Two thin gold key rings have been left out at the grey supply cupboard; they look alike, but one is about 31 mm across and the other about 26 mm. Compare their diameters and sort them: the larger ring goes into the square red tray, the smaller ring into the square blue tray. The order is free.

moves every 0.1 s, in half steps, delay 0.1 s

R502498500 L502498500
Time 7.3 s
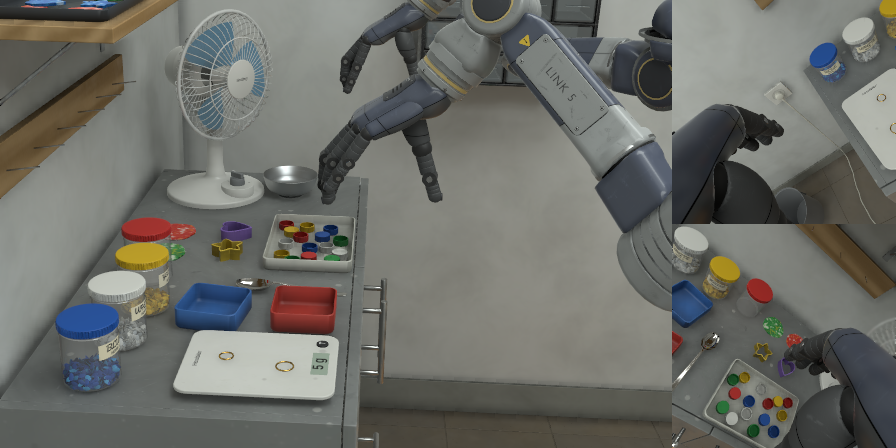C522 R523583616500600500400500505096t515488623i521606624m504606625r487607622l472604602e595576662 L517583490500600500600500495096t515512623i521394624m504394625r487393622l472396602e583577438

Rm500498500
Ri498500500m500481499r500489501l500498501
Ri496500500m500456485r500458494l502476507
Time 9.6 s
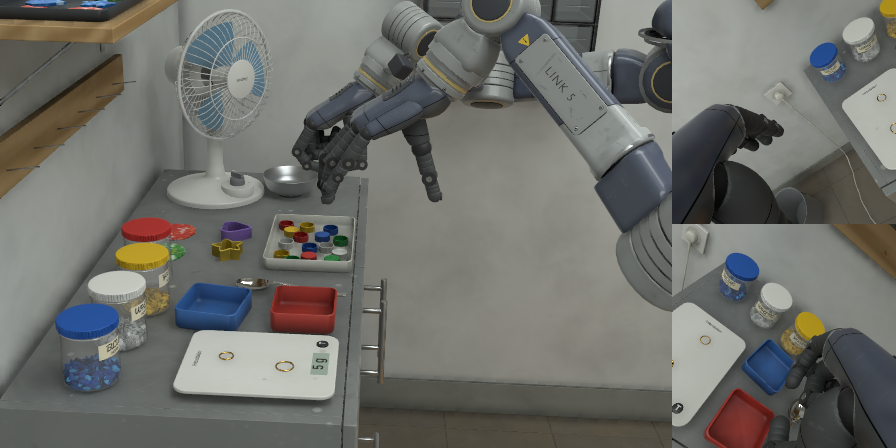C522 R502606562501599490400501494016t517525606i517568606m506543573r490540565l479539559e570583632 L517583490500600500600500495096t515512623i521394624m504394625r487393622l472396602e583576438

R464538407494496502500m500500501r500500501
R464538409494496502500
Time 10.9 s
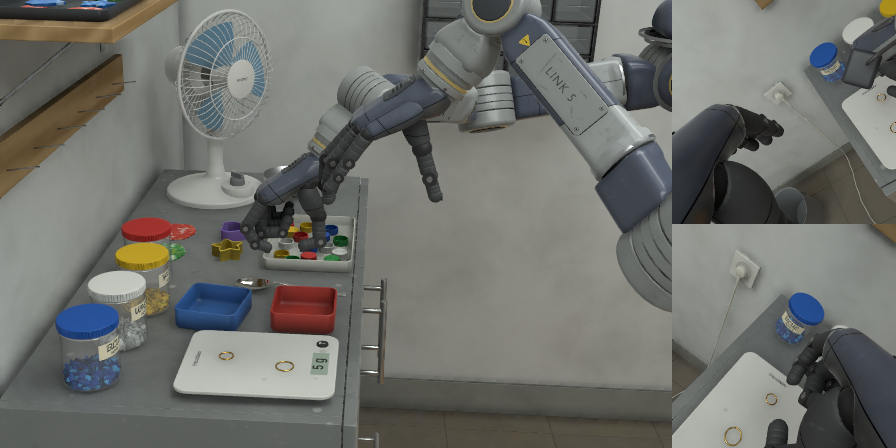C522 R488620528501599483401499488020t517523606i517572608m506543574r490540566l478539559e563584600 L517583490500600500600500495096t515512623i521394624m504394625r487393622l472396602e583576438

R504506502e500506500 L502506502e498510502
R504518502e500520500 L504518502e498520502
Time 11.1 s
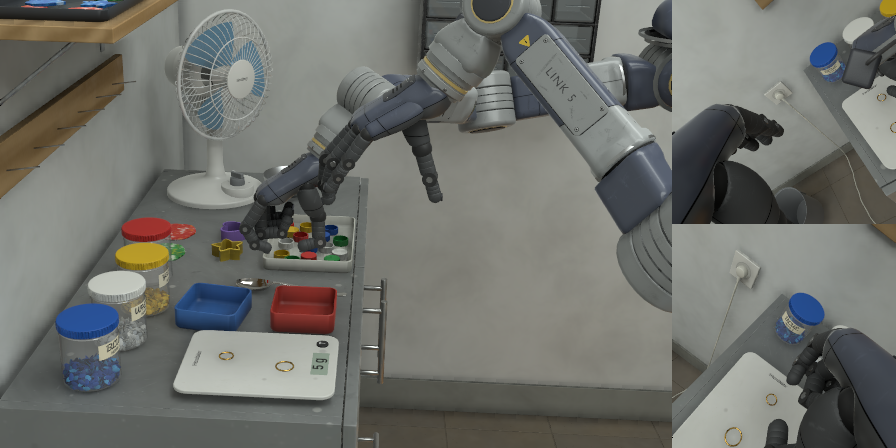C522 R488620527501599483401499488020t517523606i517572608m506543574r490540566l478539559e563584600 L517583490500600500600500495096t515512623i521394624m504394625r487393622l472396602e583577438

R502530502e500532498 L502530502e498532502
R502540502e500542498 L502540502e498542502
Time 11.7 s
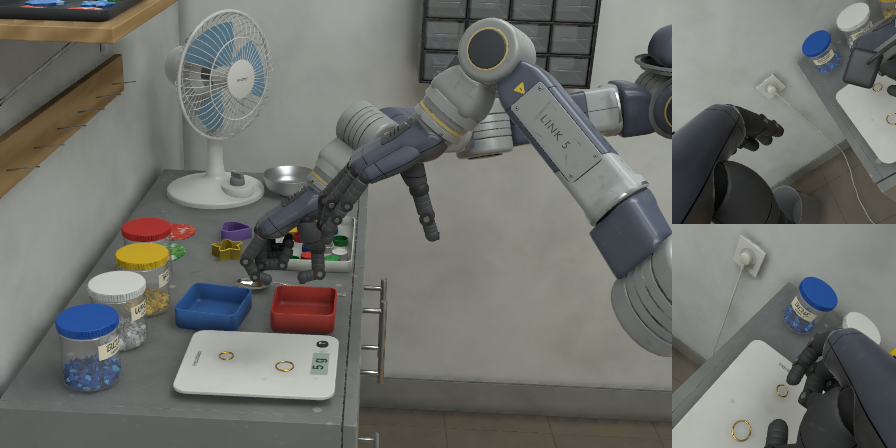C522 R488633527501599483401499488020t517523606i517572608m506543574r490540566l478539559e563597600 L517596490500600500600500495096t515512623i521394624m504394625r487393622l472396602e584589438

R504542502e500544498 L502540502e498544502
R502542502e500544498 L502542502e498544502
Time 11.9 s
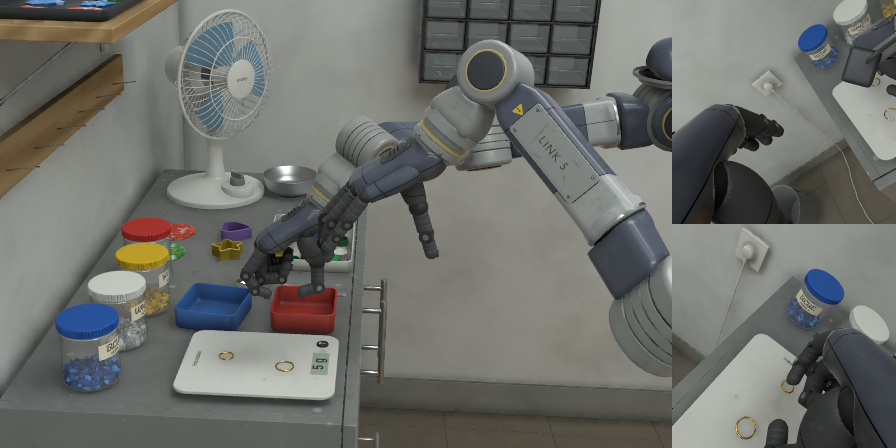C522 R488638527501599483401499488020t517523606i517572608m506543574r490540566l478539559e563602600 L517601490500600500600500495096t515512623i521394624m504394625r487393622l472396602e584594438

R502544502e500546498 L502542502e498546502
R502542502e500544498 L502542502e498544502
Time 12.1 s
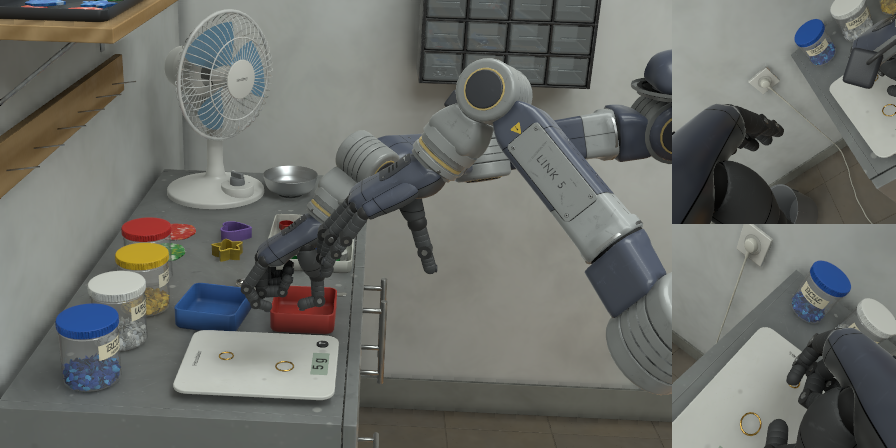C522 R488643527501599483401499488020t517523606i517572608m506543574r490540566l478539559e563607600 L517606490500600500600500495096t515512623i521394624m504394625r487393622l472396602e584599438

R504540502e500544498 L504540502e498544502
R502542502e500544498 L504542502e498544502
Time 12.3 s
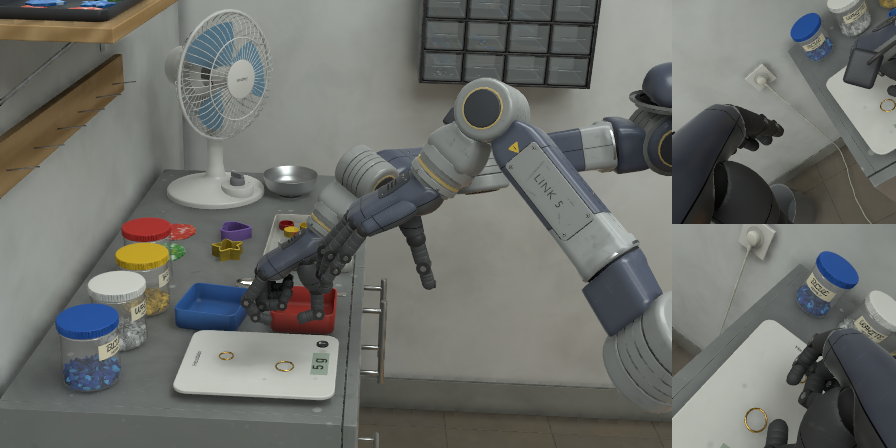C522 R488649527501599483401499488020t517523606i517572608m506543574r490540566l478539559e563612600 L517611490500600500600500495096t515512623i521394624m504394625r487393622l472396602e584604438

R502538502e500542498 L502538502e498542502
R502528500e498538498 L502528502e496534502
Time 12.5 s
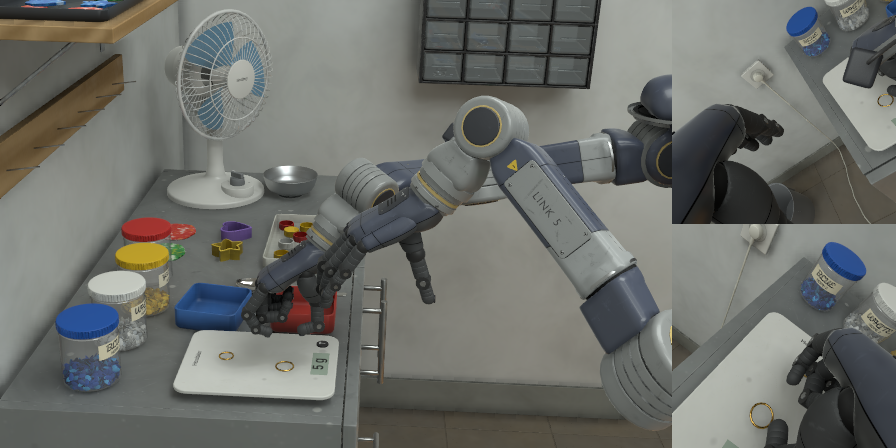C522 R488653528501599483401499488020t517523606i517572608m506543574r490540566l478539559e563616600 L517616490500600500600500495096t515512623i521394624m504394625r487393622l472396602e584609438

R504514500 L502516502
R504504502
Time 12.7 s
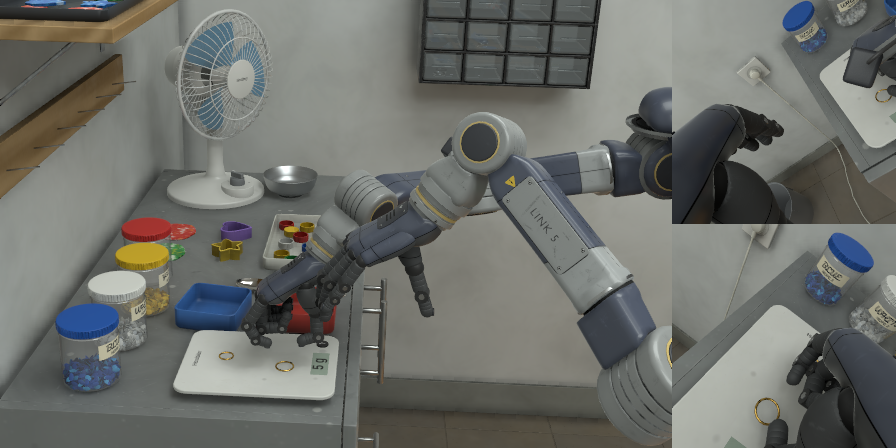C522 R488657527501599483401499488020t517523606i517572608m506543574r490540566l478539559e563621600 L517620490500600500600500495096t515512623i521394624m504394625r487393622l472396602e583613438

hold
L504500502
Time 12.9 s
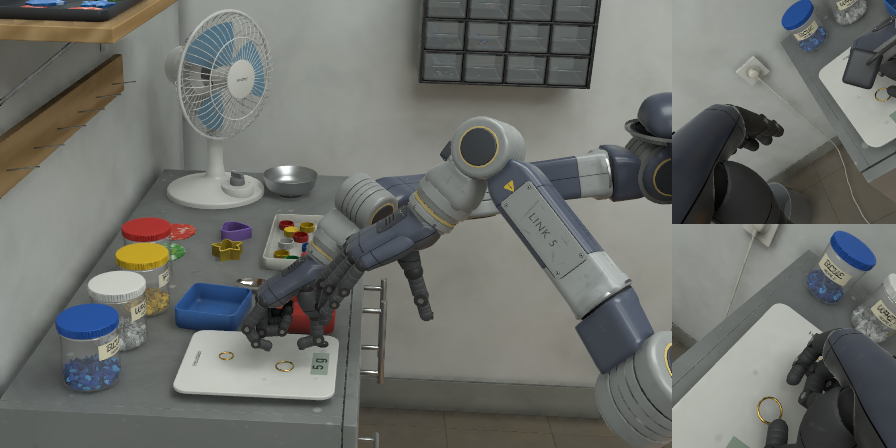C522 R488657527501599483401499488020t517523606i517572608m506543574r490540566l478539559e563621600 L517620490500600500600500495096t515512623i521394624m504394625r487393622l472396602e583614438

hold
hold
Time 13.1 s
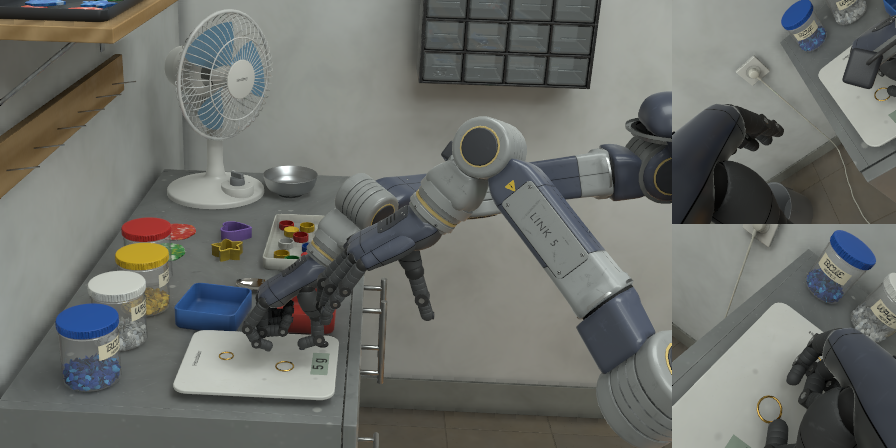C522 R488658528501599483401499488020t517523606i517572608m506543574r490540566l478539559e563621600 L517620490500600500600500495096t515512623i521394624m504394625r487393622l472396602e583614438

R500508500
R500518500
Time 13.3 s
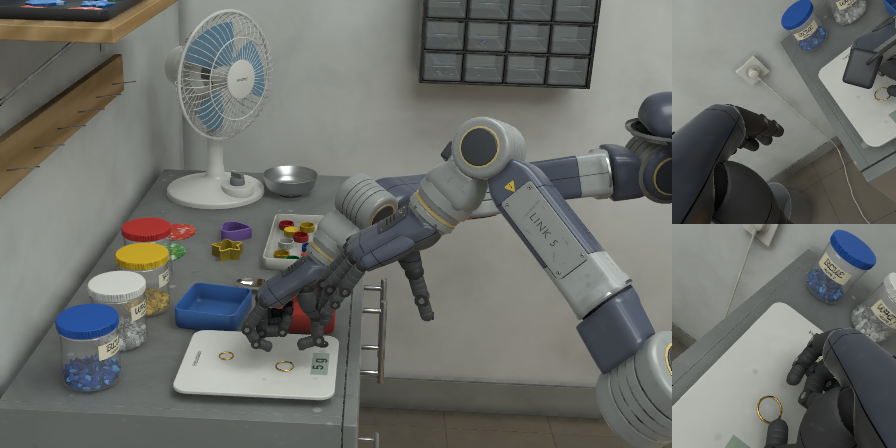C522 R488658527501599483401499488020t517523606i517572608m506543574r490540566l478539559e563621600 L517620490500600500600500495096t515512623i521394624m504394625r487393622l472396602e583614438

R502524500498498500500
R502524500
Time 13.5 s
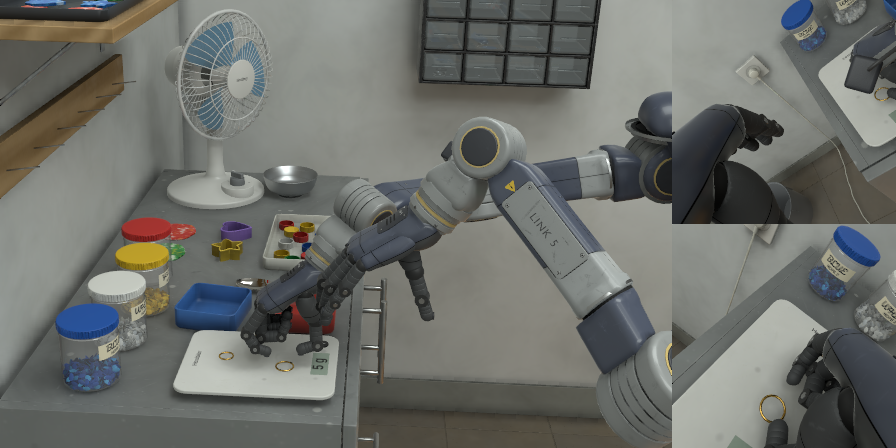C522 R487660527501599483401499488020t517523606i517572608m506543574r490540566l478539559e563622600 L517620490500600500600500495096t515512623i521394624m504394625r487393622l472396602e583614438

R502518502
R502512502
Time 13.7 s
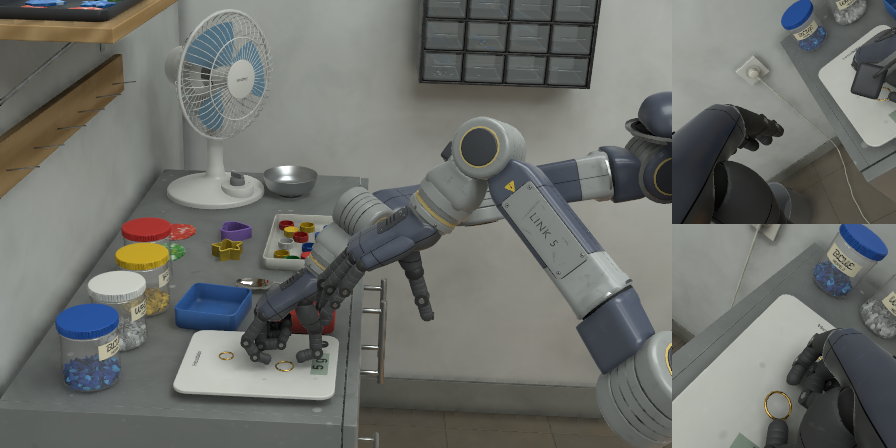C522 R487663527502598482401499487020t517523606i517572608m506543574r490540566l478539559e564624600 L517621490500600500600500495096t515512623i521394624m504394625r487393622l472396602e583614438

R502508502
R502506502
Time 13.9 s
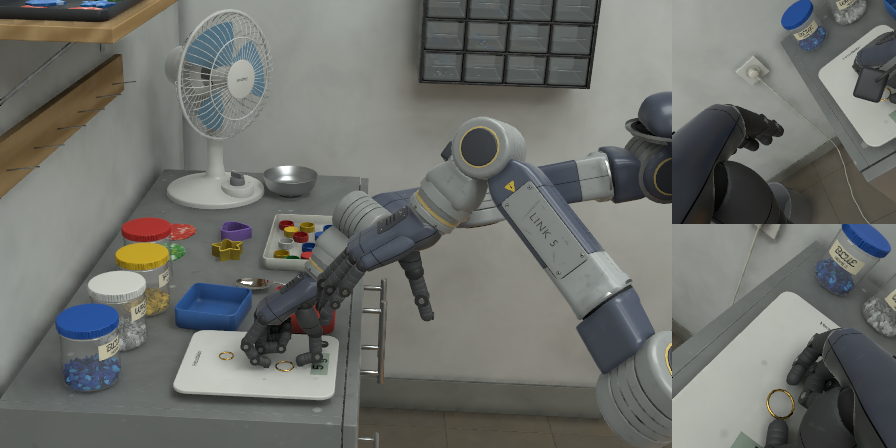C522 R487664527502598482401499487020t517523606i517572608m506543574r490540566l478539559e564625600 L517621490500600500600500495096t515512623i521394624m504394625r487393622l472396602e583614438

hold
hold
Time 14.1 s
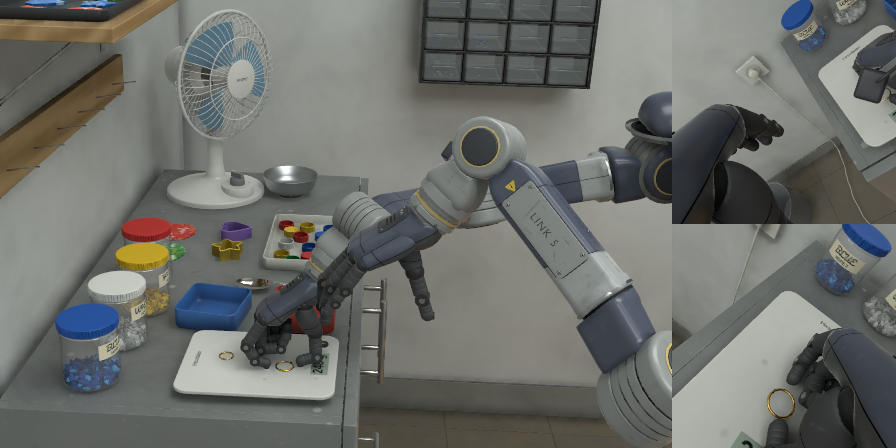C522 R487664527501598482401499487020t517523606i517572608m506543574r490540566l478539559e564625600 L517620490500600500600500495096t515512623i521394624m504394625r487393622l472396602e583614438

Rt501504500i501496500
Rt501505500i501495500
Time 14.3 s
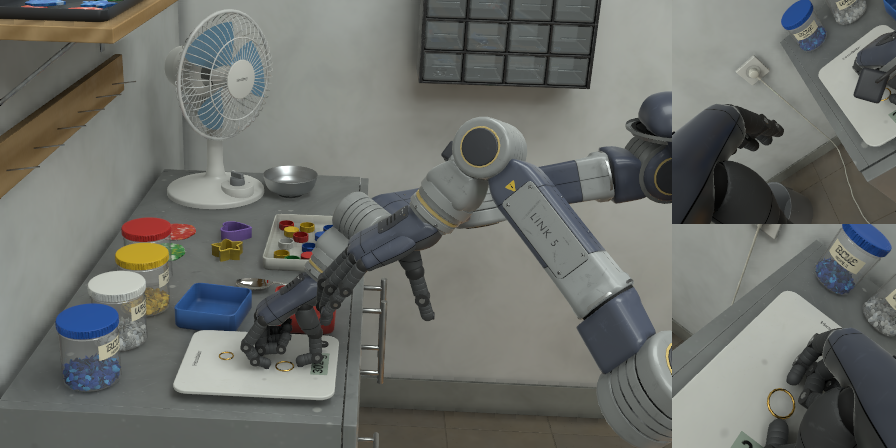C522 R487664527502598482401499487020t517523606i517572608m506543574r490540566l478539559e564625600 L517620490500600500600500495096t515512623i521394624m504394625r487393622l472396602e583614438

R502502502i500495500
R502500502i500495500
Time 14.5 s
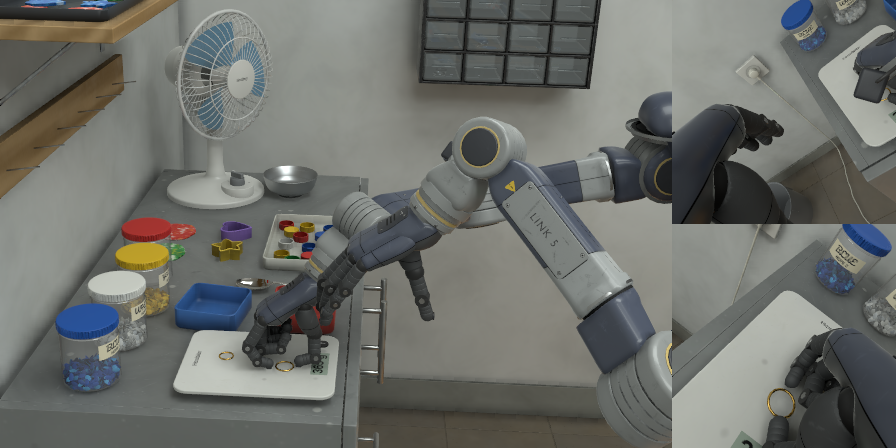C522 R487664527502598482401499487015t517526606i518568608m506543574r490540566l478539559e564625600 L517621490500600500600500495096t515512623i521394624m504394625r487393622l472396602e583614438

Ri500495500
Rt499498500i500499499
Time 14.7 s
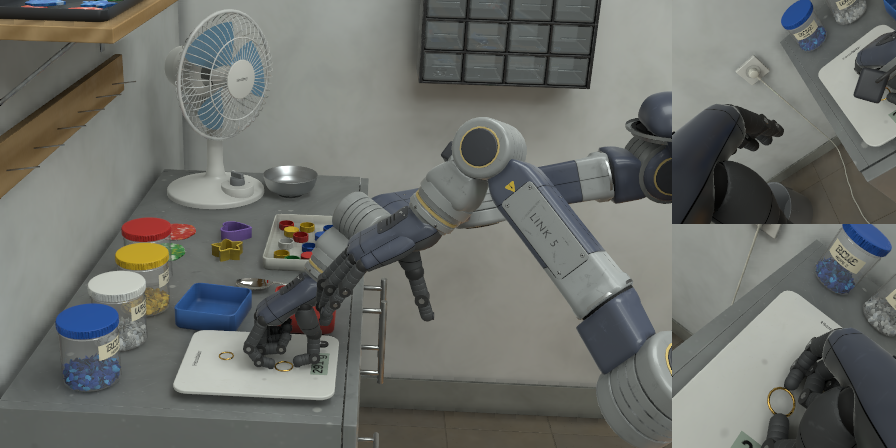C522 R487664527502598482401499487013t518527606i517566608m506543574r490540566l478539559e564625600 L517621490500600500600500495096t515512623i521394624m504394625r487393622l472396602e583614438

Rt499500499i500498498m500500499r500500499l500500499
Rt500502499i501497498m500500497r500500497l501500497
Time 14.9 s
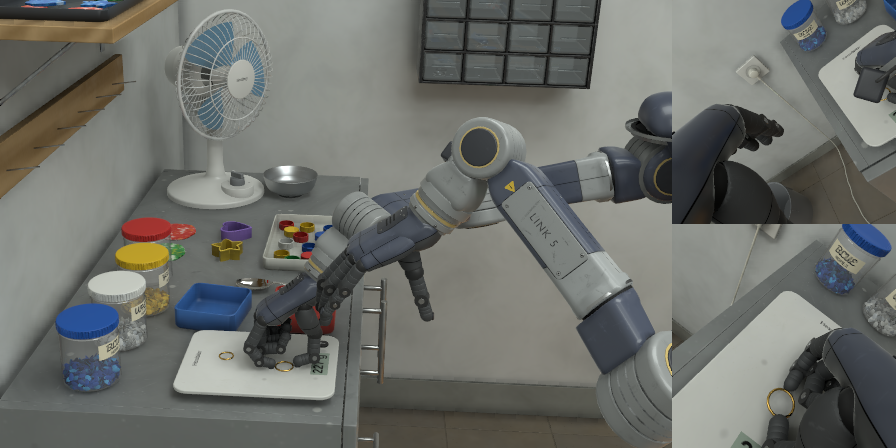C522 R487664527502598482401499487013t517526606i518565608m506543574r490540566l478539559e564625600 L517621490500600500600500495096t515512623i521394624m504394625r487393622l472396602e583614438

hold
Rt500503499i500496499m500500497r500500497l501500497
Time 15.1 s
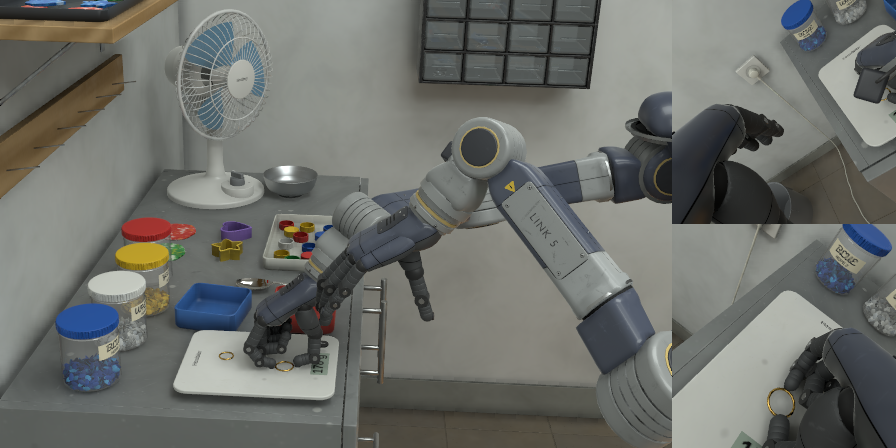C522 R487665527502598482401499487013t517526606i518565607m506543572r490540564l479539557e564625600 L517621490500600500600500495096t515512623i521394624m504394625r487393622l472396602e583614438

Rt500502499m500500497r500500497
Rm500500497r500500497l500500498
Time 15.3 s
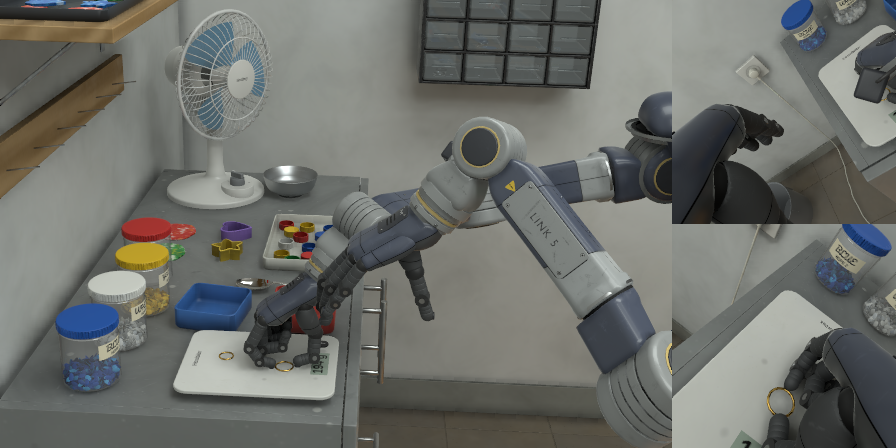C522 R487664527502598482401499487012t517527606i517565608m506543570r490540562l479539556e564625600 L517620490500600500600500495096t515512623i521394624m504394625r487393622l472396602e583614438

Rm500500497r500500497l500500498
R502498502
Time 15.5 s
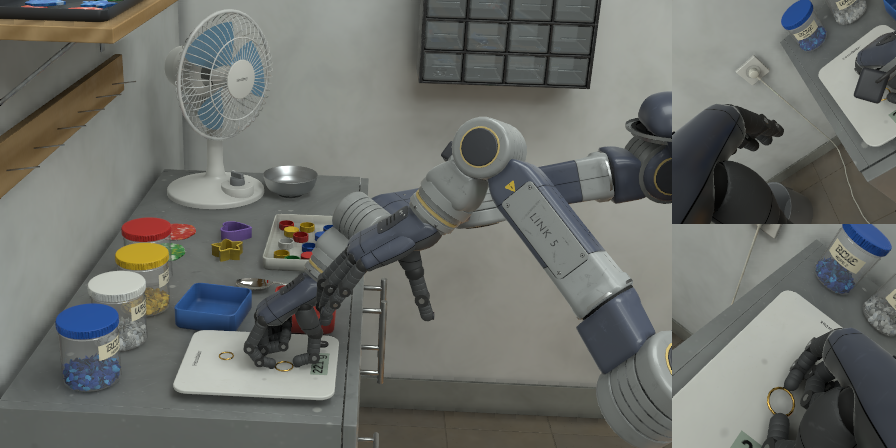C522 R487664527502598482401499487012t517527606i517565608m506543568r490540561l479539555e564625600 L517620490500600500600500495096t515512623i521394624m504394625r487393622l472396602e583614438

R502492502m500500497r500501498l500501498
R502482502500500502500
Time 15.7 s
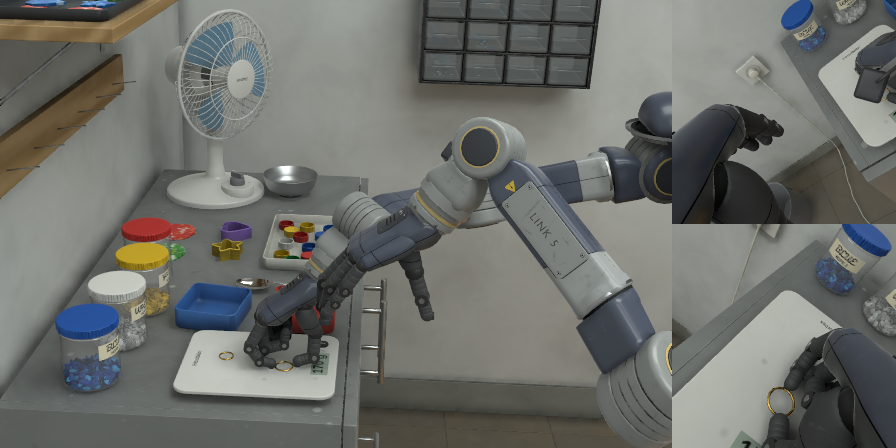C522 R487664527502598482401499487012t517527606i517565608m506543567r490540559l479540554e564625600 L517621490500600500600500495096t515512623i521394624m504394625r487393622l472396602e583614438

R504468502504492506500
R506456506507484511500i501495498m500501499r499501499l500501499
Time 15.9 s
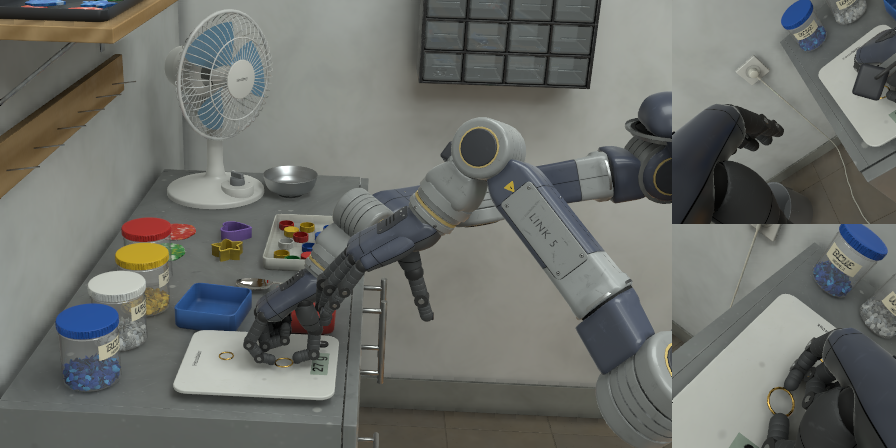C522 R487662527501599483401498486012t517527606i517565608m506543565r490541558l479540553e564625600 L517621490500600500600500495096t515512623i521394624m504394625r487393622l472396602e583614438

R504450526509482513500
R507452549509480513500
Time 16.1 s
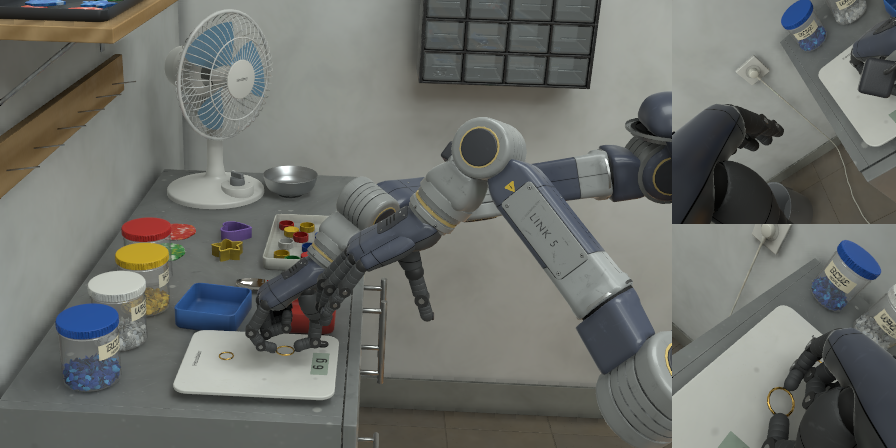C522 R488657528497599486402494479012t517527606i517565608m506544565r490541558l478541552e564623601 L517621490500600500600500495096t515512623i521394624m504394625r487393622l472396602e583614438

R509470571507480513500e507500573
R510490587507480513500
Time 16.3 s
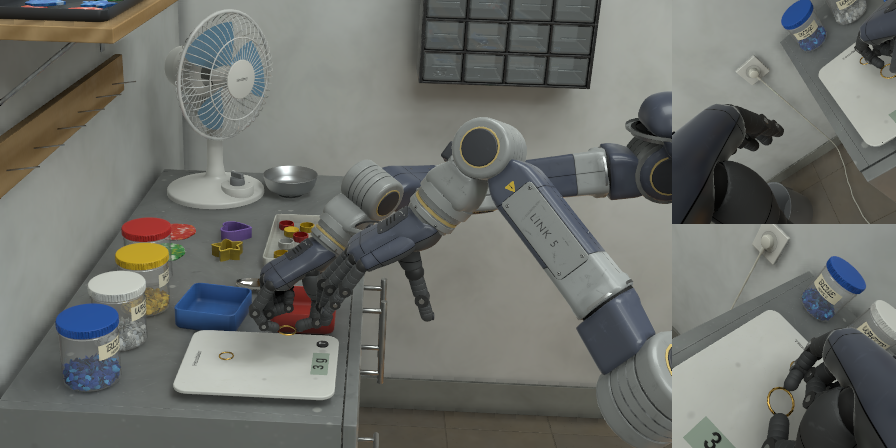C522 R488652535493599489405490472012t517527606i518565608m506544564r490542558l478541552e564622607 L517621490500600500600500495096t515512623i521394624m504394625r487393622l472396602e583614438

R510500593507482511500
R510500591507482511500
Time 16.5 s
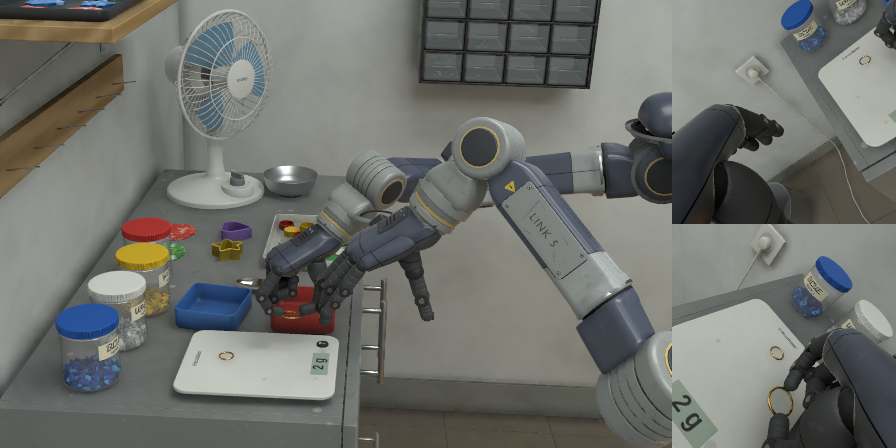C522 R489652545489599492407487464012t517527606i518565608m506544564r490542557l478541552e566623617 L517621490500600500600500495096t515512623i521394624m504394625r487393622l472396602e583614438

R510500587509480513500e531516572
R508502585509480513500e533514566
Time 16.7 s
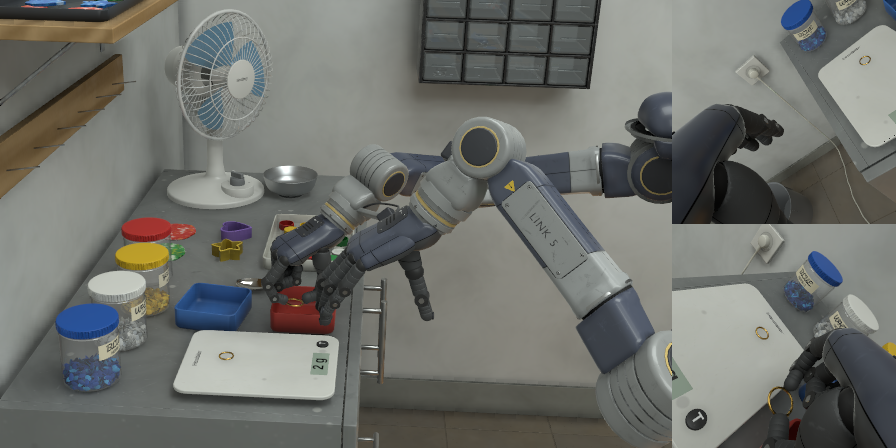C522 R490652555485599494411484458012t517527606i518565608m506544564r490542557l478541552e569626626 L517620490500600500600500495096t515512623i521394624m504394625r487393622l472396602e583614438

R507506573509480511500e530516552
R508514555507482511500e527518540
